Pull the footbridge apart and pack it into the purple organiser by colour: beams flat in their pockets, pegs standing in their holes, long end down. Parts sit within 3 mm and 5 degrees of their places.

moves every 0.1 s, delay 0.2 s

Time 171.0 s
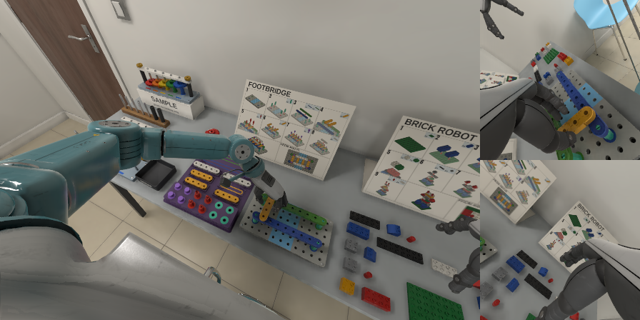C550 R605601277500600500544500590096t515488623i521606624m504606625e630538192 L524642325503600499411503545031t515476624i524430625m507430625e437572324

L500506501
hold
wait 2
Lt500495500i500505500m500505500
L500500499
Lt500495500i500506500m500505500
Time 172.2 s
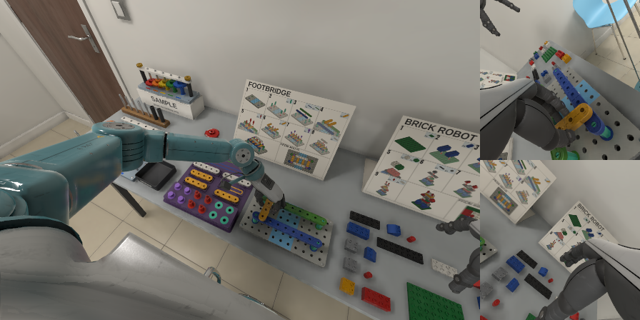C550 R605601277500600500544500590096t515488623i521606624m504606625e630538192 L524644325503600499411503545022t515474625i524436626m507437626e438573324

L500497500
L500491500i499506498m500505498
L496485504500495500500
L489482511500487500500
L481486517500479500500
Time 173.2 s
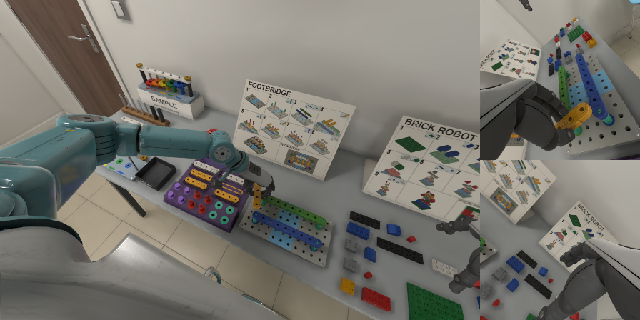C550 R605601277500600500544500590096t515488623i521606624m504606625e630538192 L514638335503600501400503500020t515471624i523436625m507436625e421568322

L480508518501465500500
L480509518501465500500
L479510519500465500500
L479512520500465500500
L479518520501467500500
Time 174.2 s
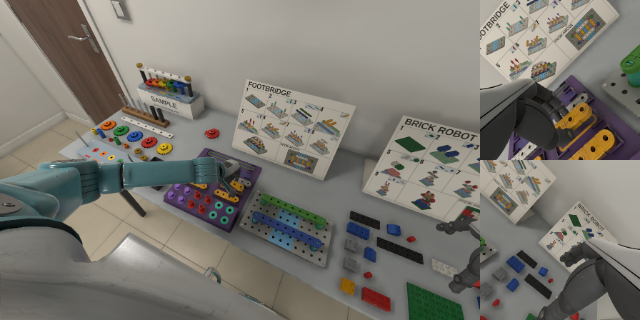C550 R605601277500600500544500590096t515488623i521606624m504606625e630538192 L493654353501600502457503410020t515471624i523436625m507436625e416584307

L500502500
L500500500
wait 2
L501501500500499500500
L501503500
L500504500
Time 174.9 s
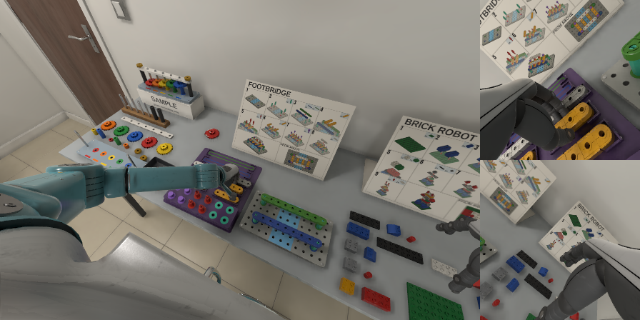C550 R605601277500600500544500590096t515488623i521606624m504606625e630538192 L493657353501600503457503410020t515471624i523436625m507436625e417585307

L500504500
hold
L500501500
hold
hold
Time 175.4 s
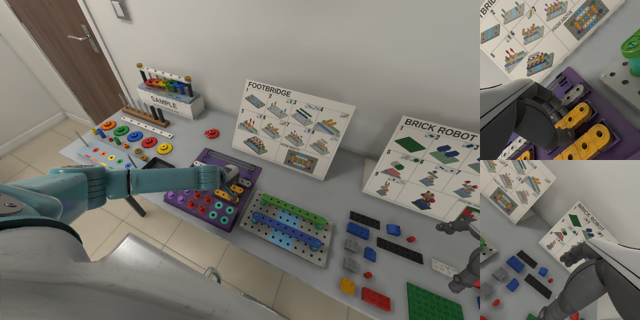C550 R605601277500600500544500590096t515488623i521606624m504606625e630538192 L494659353501600503458503409020t515471624i523436625m507436625e418586307

Lt500495499i500503500m500502500
L500501500t501500500i500501500m500501500
Lt500501500i500499500m500499500
Lt500501500i500498500m500498500
Lt500501500m500497500
Li500498500
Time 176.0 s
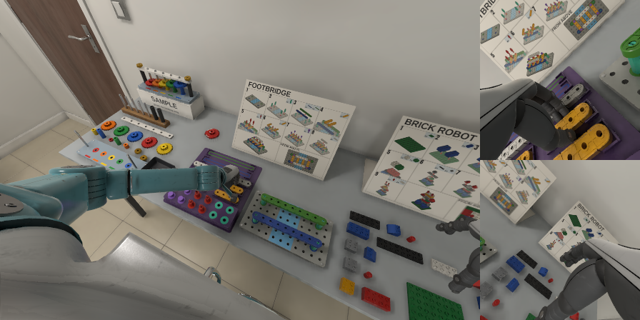C550 R605601277500600500544500590096t515488623i521606624m504606625e630538192 L494659353501600503458503409023t516473624i524435626m507435625e418586307

hold
Lm500498500
Lm500497501
hold
Lm500497501
hold
L500495500
L500486500m500496501
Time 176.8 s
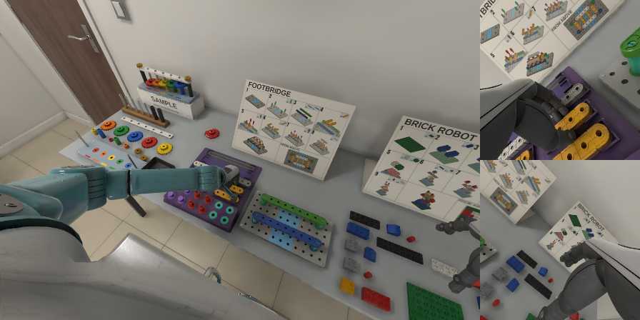C550 R605601277500600500544500590096t515488623i521606624m504606625e630538192 L494659353501600503458503409025t516473624i524433626m507434625e418586307

L503477497m500499500
L509470491m500501500
L520469480
L533474467t500501500
L542481457500501500500e528516500
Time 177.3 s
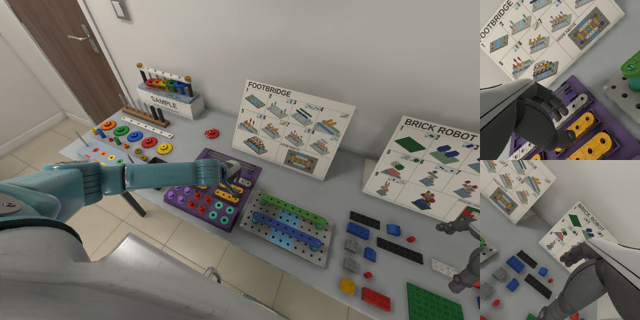C550 R605601277500600500544500590096t515488623i521606624m504606625e631538192 L499646347501600503458503409026t516474624i524433626m507432625e417584308

L545486453e536519498
L546488453500501500500e542520495
L547489453e546520492
L546491454500501500500
L545496455
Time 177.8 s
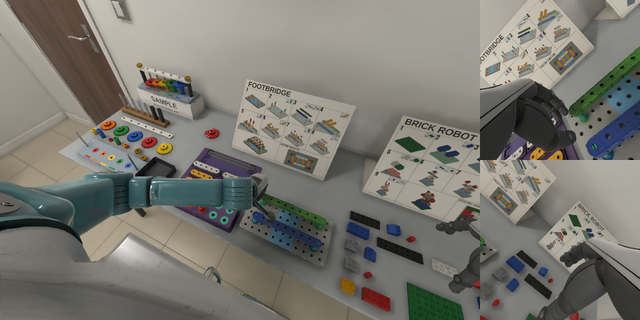C550 R605601277500600500544500590096t515488623i521606624m504606625e630538192 L523638323502600503456503410027t515474624i524433626m507432625e436593306

L537505462500501500500
L525516474
L512523487e512505491
L504523495
L501517499
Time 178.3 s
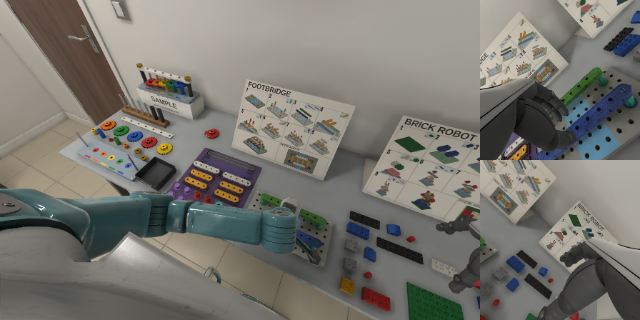C550 R605601277500600500544500590096t515488623i521606624m504606625e630538192 L537643309501600503456503410027t515474624i524433626m507432625e453600298

hold
L500502500
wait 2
Lt500495500i500506500m500505500
hold
Lt500495500i500506500m500505500
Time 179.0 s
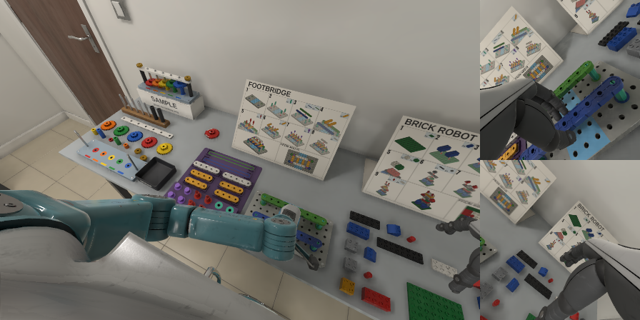C550 R605601277500600500544500590096t515488623i521606624m504606625e630538192 L537648308501600503456503411027t515474624i524433626m507432625e453600297

Lt500496499i500503499m499502499
Lt501488496i499507497m499505497
Lt502480493i498510496m499509496
L500498500t502478492i498512496m499510496
L500496500
L500493500m500510496
L500489500500500500500
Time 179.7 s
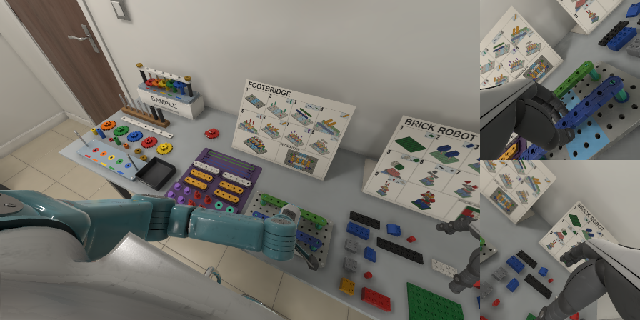C550 R605601277500600500544500590096t515488623i521606624m504606625e630538192 L537648308501600503455503411019t516470624i524436625m506436625e453600297

L500489500
L500490501
L500492500
L500496500
hold
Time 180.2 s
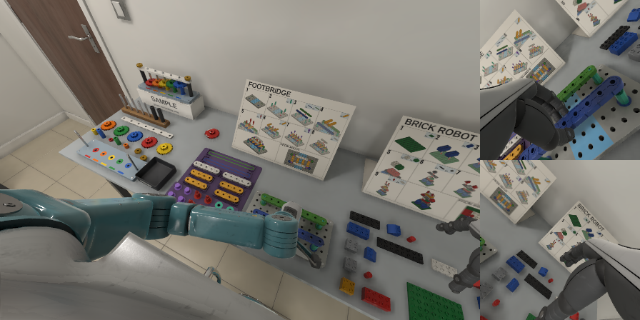C550 R605601277500600500544500590096t515488623i521606624m504606625e630538192 L537643308501600503455503411019t516470624i524436625m507436625e453600298

hold
hold
L497492503t501483495i498510497m499509497
L493485509t501485496i498509497m499508497
L483485524t501487496m499507497
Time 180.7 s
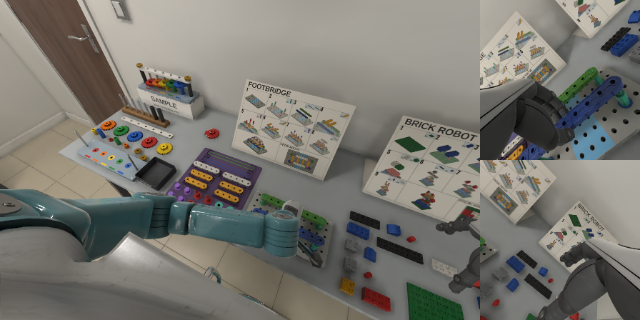C550 R605601277500600500544500590096t515488623i521606624m504606625e630538192 L537641309501600503455503411019t515470624i524436625m507436625e453600299

L473491539t501487497i499508498m500506498e470486520
L466498548t501488497e462482521
L463503552500499500500i500507498m500505498e460482517
L462506553t501488497i499506498e462482513
L463507553t501489497e465481511
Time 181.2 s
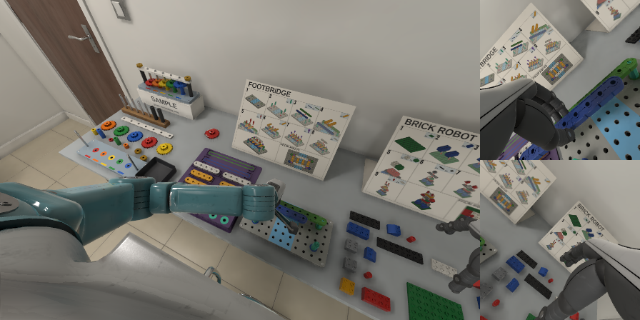C550 R605601277500600500544500590096t515488623i521606624m504606625e630538192 L523638329501600503456503410020t515471624i524437625m507436625e438593307

L463508553e469480509
L462508553500499500500m500504498e473481508
L462508553e478482507
L463509553e483484507
L463512552
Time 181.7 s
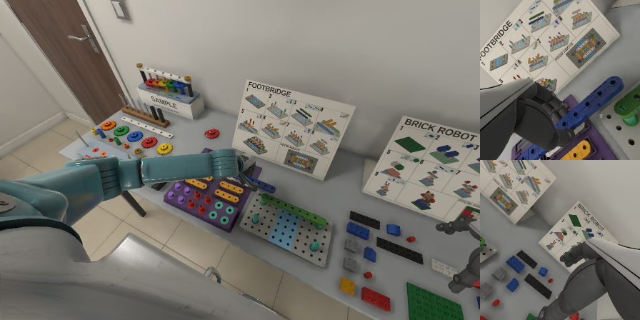C550 R605601277500600500544500590096t515488623i521606624m504606625e630538192 L503642357501600503457503410020t515471624i523437625m507436625e423583312

L465516548
L473521537
L482526525
L492526512
L498521503m499504499
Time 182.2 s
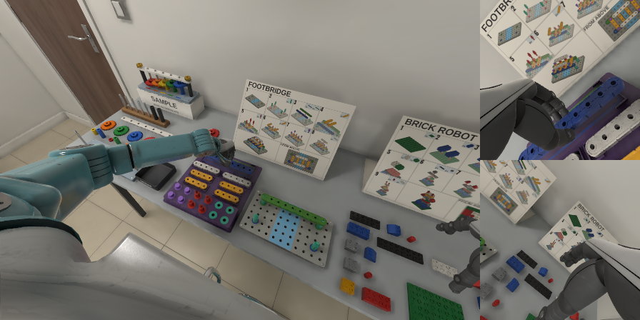C550 R605601277500600500544500590096t515488623i521606624m504606625e630538192 L487653379501600503457503410020t515471624i523437625m507436625e421579314

L500512499
hold
L500500500
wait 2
L501501500500499500500
L502502499
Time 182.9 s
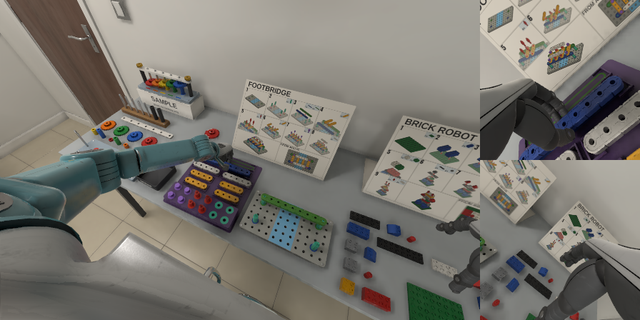C550 R605601277500600500544500590096t515488623i521606624m504606625e630538192 L487657380501600503457503410020t515471624i523436625m506436625e424581314

L501504499500499500500
L500505500
hold
L500502500
hold
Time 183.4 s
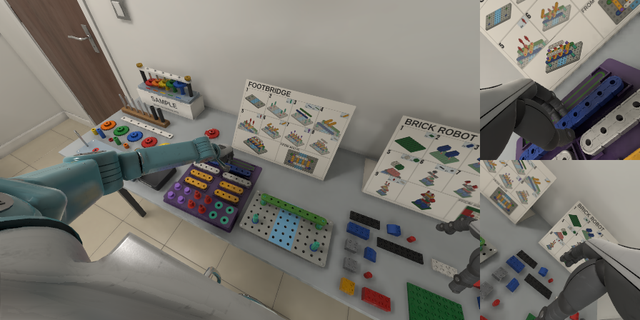C550 R605601277500600500544500590096t515488623i521606624m504606625e630538192 L487659380501600503458503409020t515471624i523436625m506436625e425583313

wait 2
Lt500495499i500503499m500502499
L500500500t499500500i500501500m500501500
L500501500t500501500i500499500m500499500
Lt500501500i500498500m500498500
Lt500502500i500497500m500497500
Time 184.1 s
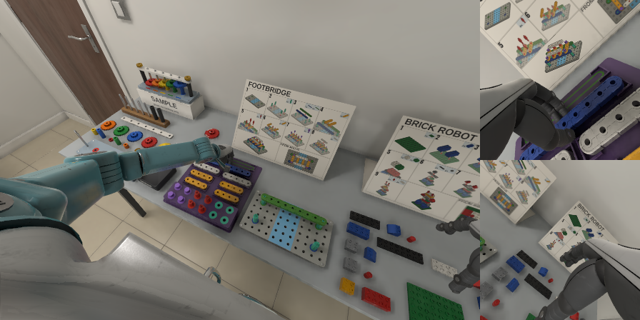C550 R605601277500600500544500590096t515488623i521606624m504606625e630538192 L487659379501600503458503409022t515472625i524436625m506436625e425583313

L500500500
hold
Lt501502500
Lt501502500
Lt501502500
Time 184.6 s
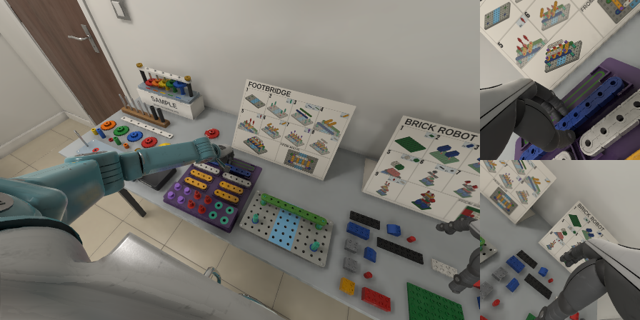C550 R605601277500600500544500590096t515488623i521606624m504606625e630538192 L488659380501600503458503409026t515474624i524433626m506432625e425583313

hold
Lt500502500
L500495500
L500487500
L502479499t499500500
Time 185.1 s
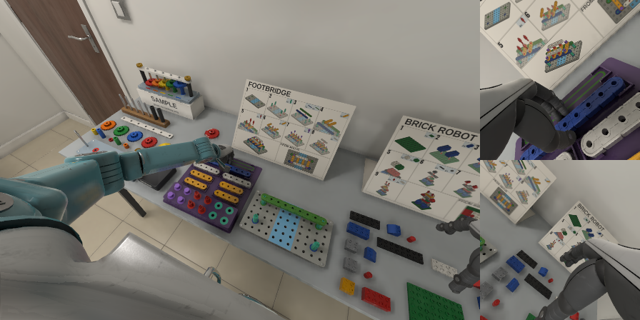C550 R605601277500600500544500590096t515488623i521606624m504606625e630538192 L488659379501600503458503409027t515475624i524433626m506432625e425583313

L506473495t500499500
L516472485e494492503
L529475474t500499500e501497502
L538481465500501500500
L543487460i500499500
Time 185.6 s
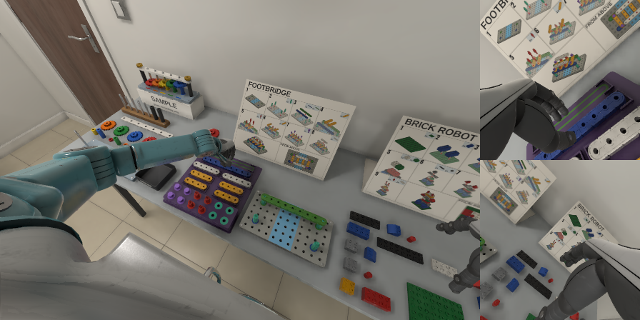C550 R605601277500600500544500590096t515488623i521606624m504606625e631538192 L494646374501600503458503409027t515475624i524433626m506432625e422580315

L545490458
L545491458499501500500
L545492458e531513498
L545492459500501500500e534512497
L545492459e537512495
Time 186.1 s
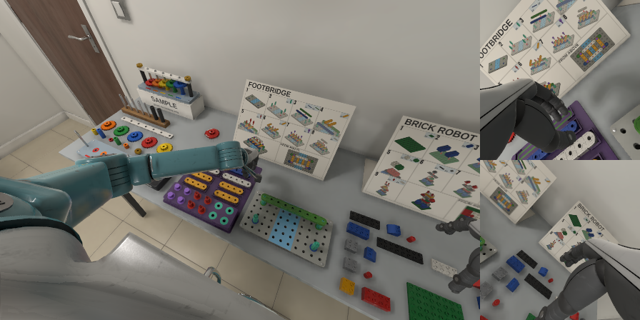C550 R605601277500600500544500590096t515488623i521606624m504606625e630538192 L517640352501600502457503410027t515475624i524432626m506432625e434587313

L545492459500501500500
L543496460
L541501462
L532510469
L520518481
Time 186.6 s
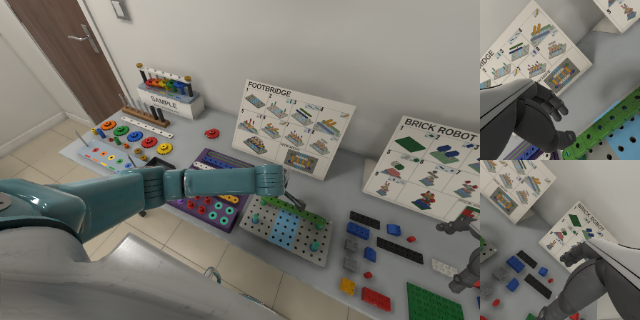C550 R605601277500600500544500590096t515488623i521606624m504606625e630538192 L540638330501600503456503410027t515475624i524432626m506432625e455593308

L509523491e509504492
L503522497
L501515500
L500507500
hold
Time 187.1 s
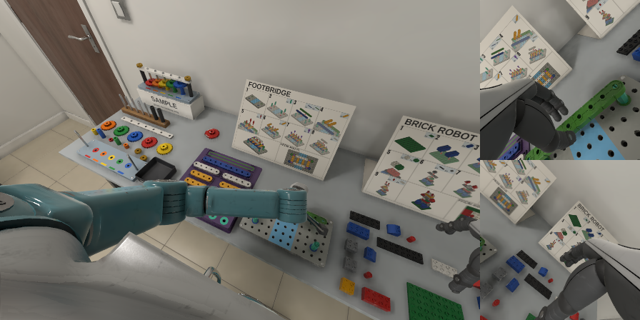C550 R605601277500600500544500590096t515488623i521606624m504606625e630538192 L546647325501600503456503410027t515475624i524432626m506432625e461595303

hold
hold
Lt500496500i500505500m500505500
hold
Lt500496500i500506500m500505500
Lt500499500i500501500m500501500
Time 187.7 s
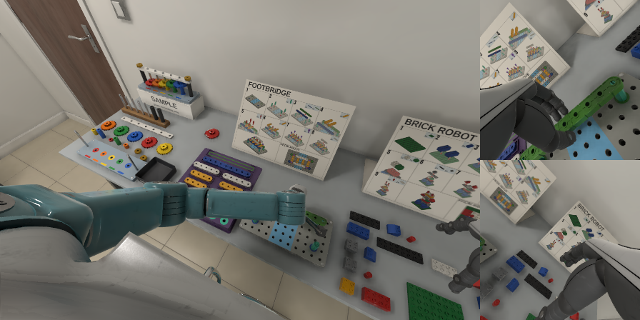C550 R605601277500600500544500590096t515488623i521606624m504606625e630538192 L546648325501600503456503410024t515473624i524434626m506434625e461596303

Lt501492498i499504499m500504498
Lt501483495i499508497m500508496
Lt502478493i498511496m500511495
hold
L500498499t502479493i498511497m499511496
L500496499
L500493500
L500489500
L500486500
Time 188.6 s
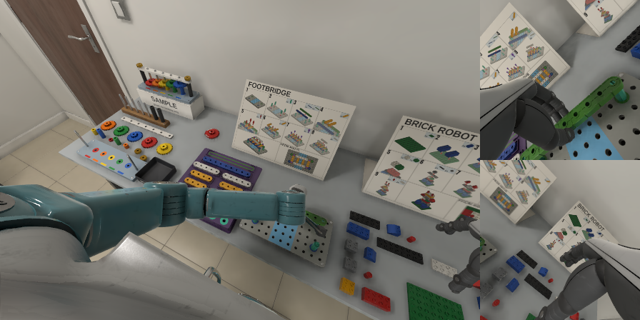C550 R605601277500600500544500590096t515488623i521606624m504606625e630538192 L546647325501600503456503410019t515470624i523436626m506436626e460596303

L499489500
L500492501
hold
hold
hold
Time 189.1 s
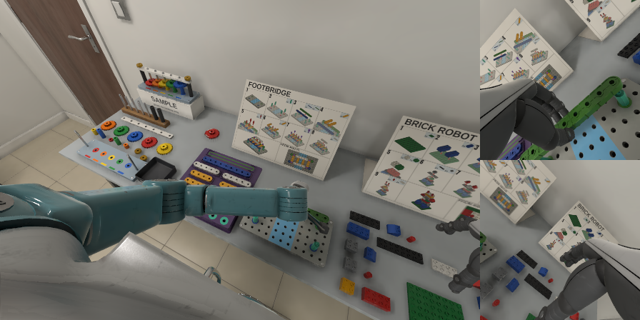C550 R605601277500600500544500590096t515488623i521606624m504606625e630538192 L546642325501600503456503410019t515470624i523436626m506436626e460595304

L498493503t501483495i499510497m500510496
L493486508t501485495i500509497m500509496
L482485521t501487496i500508497m500508497
L471490534i499507498m499507497e471489517
L463497543t501488497i499505499e465487518
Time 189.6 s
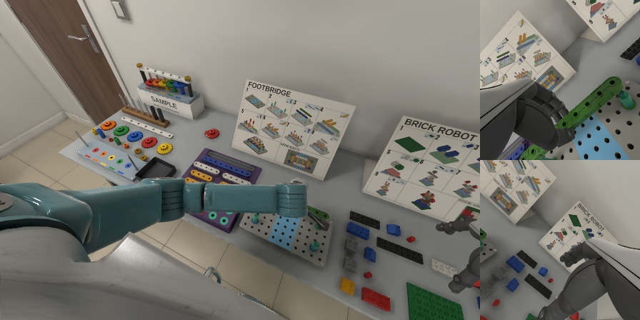C550 R605601277500600500544500590096t515488623i521606624m504606625e630538192 L544638327501600503456503410019t515471624i524437625m507437625e457593307

L460503547m499506498e463487514
L459507548t501489497e465488511
L459508548500499500500e468487509
L460508548e472487508
L460508548e476486507
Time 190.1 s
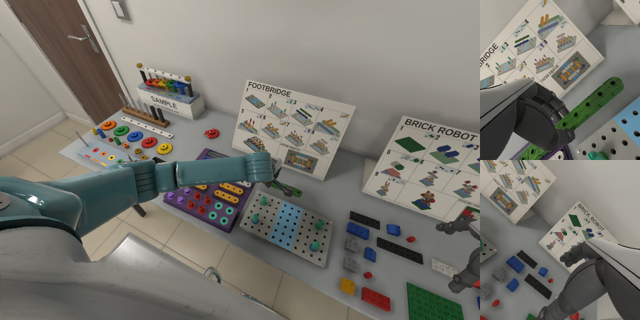C550 R605601277500600500544500590096t515488623i521606624m504606625e630538192 L524639351501600503456503410020t515471624i524437626m506437625e439586314

L459508548500499500500
L459509548
L460512547
L463516544
L472522533
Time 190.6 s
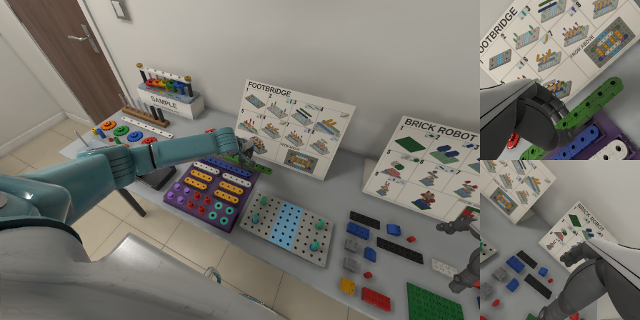C550 R605601277500600500544500590096t515488623i521606624m504606625e630538192 L503644376501600502457503410020t515471624i524437626m506437626e429580317

L481526521
L492525510
L498520503t501490498m500505498
L500512500
hold
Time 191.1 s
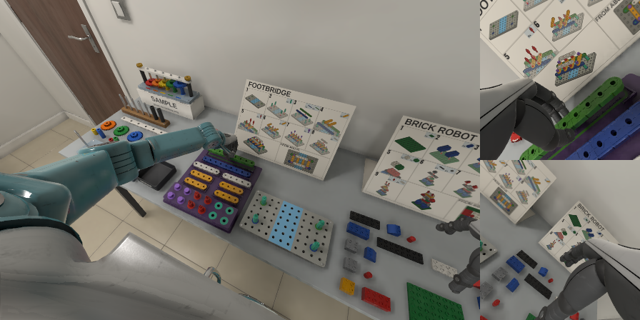C550 R605601277500600500544500590096t515488623i521606624m504606625e630538192 L492656389501600502457503410020t515471624i524437626m506436626e434581318

hold
hold
L501501499500499500500
L502502498
L501503498500499500500
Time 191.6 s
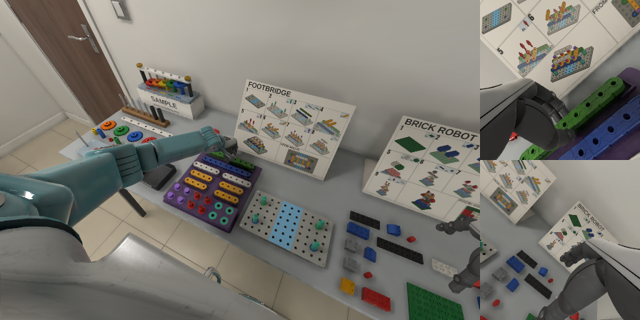C550 R605601277500600500544500590096t515488623i521606624m504606625e630538192 L492657389501600503457503410020t515472624i524437626m506437625e435582317

L500503499
L500503500
L500502500
L500501500
hold
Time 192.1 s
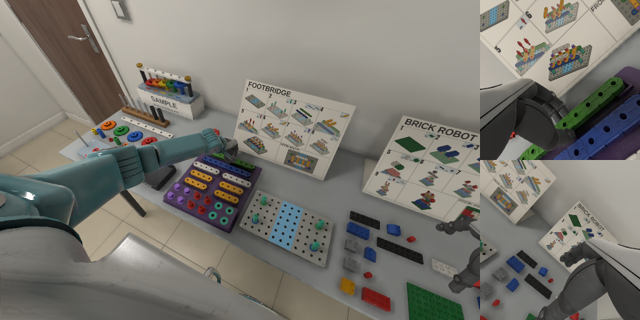C550 R605601277500600500544500590096t515488623i521606624m504606625e630538192 L492659389501600503458503409020t515472624i524437626m506437625e435582317

hold
Lt501492498i499504499m500504499
Lt500497500i500501500m500501500
L500500500t500501500i500499500m500499500
Lt500501500i500499500m500499500
Lt500502500i500498500m500498500
Lt500502500i500497500m500497500
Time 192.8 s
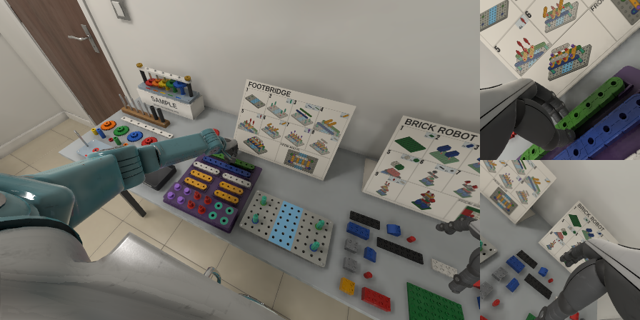C550 R605601277500600500544500590096t515488623i521606624m504606625e630538192 L492659389501600503458503409023t515473625i524436626m507435626e435582317

Lt500502500
Li500497500
hold
hold
Lt500499500
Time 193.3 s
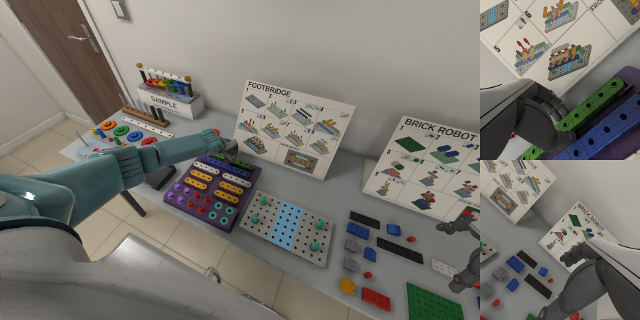C550 R605601277500600500544500590096t515488623i521606624m504606625e630538192 L492659389501600503458503409029t515475625i524431626m507432626e435582317

L500501500
Li500501500
L500500501
L500498501
L500490500
L500482499e488491504
L502475493500502500500
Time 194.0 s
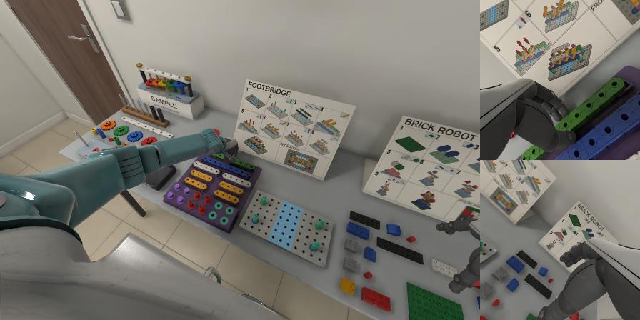C550 R605601277500600500544500590096t515488623i521606624m504606625e630538192 L492657389501600503458503409027t515475625i524432626m507432626e435582317

L505472484500505500500
L511475467500510499500
L516481452500515499500
L518488442500519499500
L519493439501522499500
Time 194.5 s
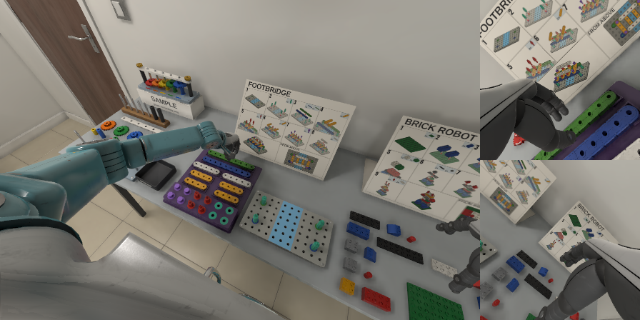C550 R605601277500600500544500590096t515488623i521606624m504606625e630538192 L496645376502600503446504416027t515475625i524432626m507432626e423578316

L520495438501524499500
L520496438500524499500
L520496438500524499500
L520497438500523499500e498500499
L520501441500520499500
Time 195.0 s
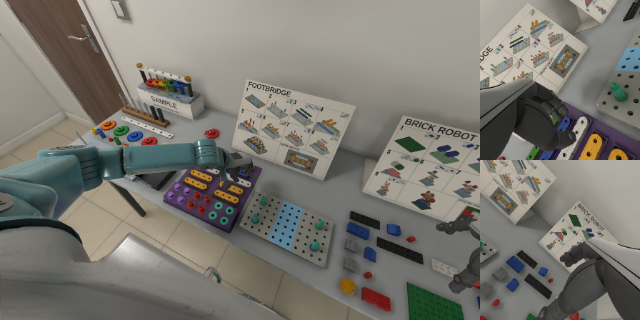C550 R605601277500600500544500590096t515488623i521606624m504606625e630538192 L506642347505600504419506441027t515475625i524432626m507432626e415578312

L518506446500517499500
L513516460500511500500
L507523476500506500500
L503524490
L501520498
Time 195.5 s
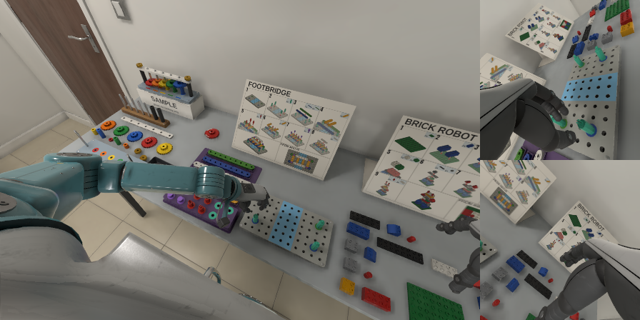C550 R605601277500600500544500590096t515488623i521606624m504606625e630538192 L514645321507600503406508467027t515475625i524432626m507432626e417583309

L500512500
hold
hold
hold
Lt500494500i500507500m500506500
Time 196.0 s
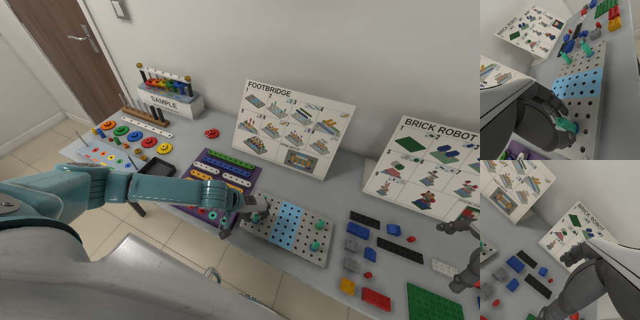C550 R605601277500600500544500590096t515488623i521606624m504606625e630538192 L515652319507600503405508468027t515474625i524432626m507432626e419585308

hold
Lt500494499i500508499m500506499
Lt500495499i500507499m500507499
Lt500495500
Lt500497500i500502500m500501500
Lt500501500m500502499
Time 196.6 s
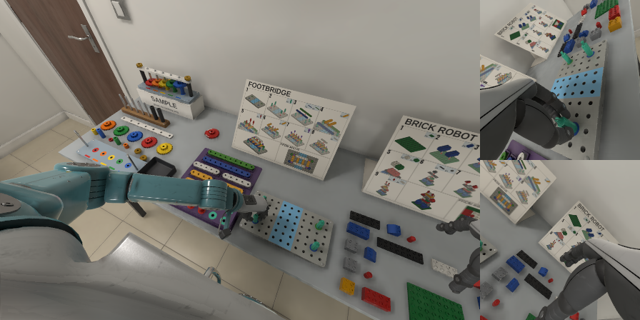C550 R605601277500600500544500590096t515488623i521606624m504606625e630538192 L515652319507600503405508468011t515467624i524442626m507440626e419585308

Lt501490496i498506498m499507497
Lt502478491i497512495m499513494
Lt503471487i496516493m499517492
L500499500t502479491i498512495m499512494
L500497500t502482493i498511496m499511495
L500493500t503479491i498512495m498513494
L500487500t502481492m499512494
L497478501t503478491i497513495m499514493
